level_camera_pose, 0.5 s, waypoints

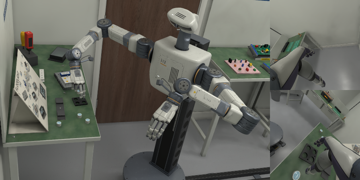R -176 1071 1610, 1 100 1, 41 0 -91, 90, tips 15 -6 124, 24 99 125, 6 99 125, -10 40 66, -22 39 59. L 225 885 1108, 0 100 0, 63 0 77, 96, tips 15 12 123, 21 -106 124, 4 -106 125, -13 -107 122, -28 -104 102. Base. Camera 1130, 8 53 84, 99 -14 0
R456768653501600501541500409090t500500500i500500500m500500500r500500500l500500500 L556721527500600500563500577096t500500500i500500500m500500500r500500500l500500500 B500500500

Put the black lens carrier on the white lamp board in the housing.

R458772649500600500540500408089i500500501r500500499
